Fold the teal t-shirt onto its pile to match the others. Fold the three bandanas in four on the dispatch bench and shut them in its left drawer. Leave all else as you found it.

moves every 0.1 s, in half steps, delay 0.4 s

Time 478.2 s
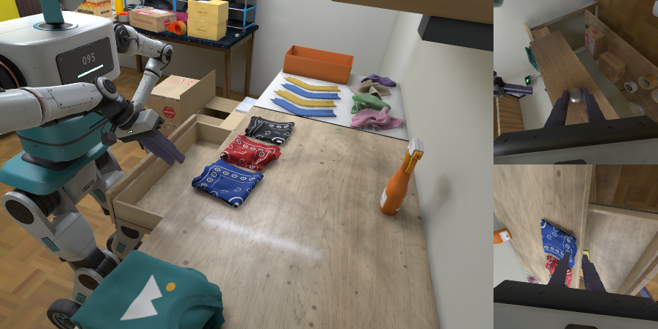C536 R462632432558579521421548538030e403559348 L427679497553522418512594533034e416607595

hold
L498500501500500500500
hold
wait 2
L500500500
hold
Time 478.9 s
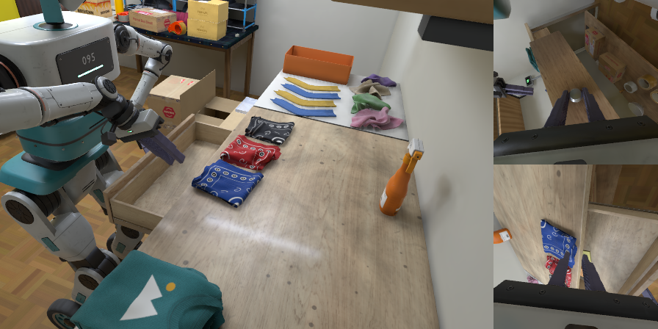C536 R462632433558579521421548538030e403559348 L425679497553522418512594533034e415608595

hold
hold
L500500500500500500514
hold
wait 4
R502500499501500502518 L489496510
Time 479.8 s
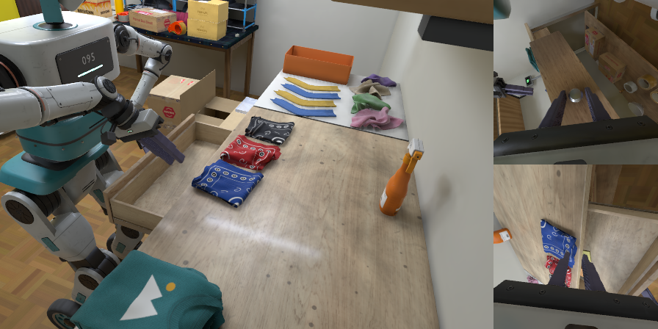C536 R462632433558579521421548538030e403559348 L425679497553522418512594533048e415608595

R506500498 L476494523
R506500498 L473492526501502502500
R506500498 L476488523499500503500
R505502496499500503500 L482484521495496504500
R508502497 L482482521492494507500
R509502497499500504500 L486480520491490512500
